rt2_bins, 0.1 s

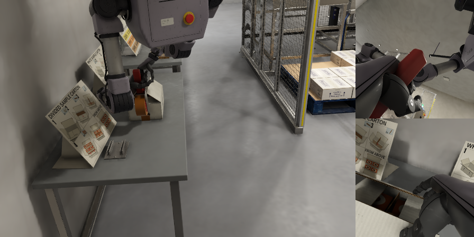R 532 -64 160, -35 14 -93, 44 90 -3, 52, tips 16 5 124, 25 101 126, 5 44 74, -11 40 66, -27 37 59. L 208 20 290, -57 -81 14, -68 37 -64, 0, tips 14 -33 121, 20 -31 78, 5 -34 77, -10 -27 74, -25 -29 70. Base. Camera -1170 517 814, 81 -37 -46, -45 -89 -7

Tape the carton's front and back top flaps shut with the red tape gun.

0 128 128 126 128 128 128 139 128 129 128 128 127 128 128 128 127 128 128 128 128 129 127 129 128 128 128 128 128 255 128 128 128 128 128 128 128 128 128 128 128 128 128 128 128 128 128 128
